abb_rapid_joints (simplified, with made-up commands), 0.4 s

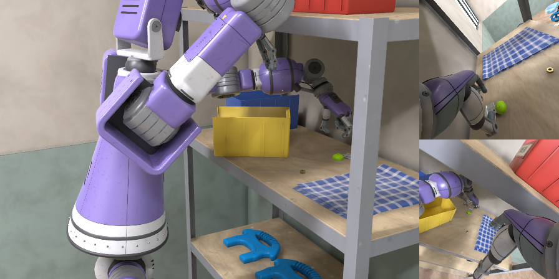R joints 142 15 -81 113 -78 97 -81, 286 53 333, 0 0 -100, 100 0 0, 96, tips 15 -12 123, 21 106 124, 4 106 125, -13 107 122. L joints 88 27 -66 41 99 -72 -58, 620 189 72, 6 2 -100, -43 90 0, 30, tips 16 -16 107, 16 -78 108, 6 -44 74, -10 -40 66. Torso joints 540. Camera -107 -1168 526, 22 93 -29, 97 -23 -2
T_ROB_R: MoveAbsJ [142.2,15.4,-81.1,112.7,-78.4,97.1,-81.4], v10, fine, tool0;
T_ROB_R: g_MoveTo 96.0;
T_ROB_R: Set_thumb [14.9,-12.0,123.1];
T_ROB_R: Set_index [21.1,105.6,124.2];
T_ROB_R: Set_middle [3.9,106.3,125.3];
T_ROB_R: Set_ring [-12.6,106.7,121.6];
T_ROB_L: MoveAbsJ [87.7,27.4,-66.1,40.9,98.7,-72.2,-58.3], v10, fine, tool0;
T_ROB_L: g_MoveTo 30.2;
T_ROB_L: Set_thumb [15.7,-15.6,107.4];
T_ROB_L: Set_index [16.1,-78.1,107.8];
T_ROB_L: Set_middle [6.1,-43.6,74.2];
T_ROB_L: Set_ring [-9.7,-40.1,66.1];
Set_torso [540.3];

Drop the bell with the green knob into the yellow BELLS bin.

T_ROB_R: MoveAbsJ [141.9,15.4,-81.3,112.7,-78.5,96.9,-81.4], v10, fine, tool0;
T_ROB_L: MoveAbsJ [87.0,20.0,-67.8,24.7,102.1,-70.6,-70.4], v200, fine, tool0;
T_ROB_L: Set_thumb [15.6,-15.6,107.4];
T_ROB_L: Set_index [15.5,-78.1,107.9];
T_ROB_L: Set_middle [6.1,-43.6,74.3];
T_ROB_L: Set_ring [-9.7,-40.0,65.4];
Set_torso [541.4];
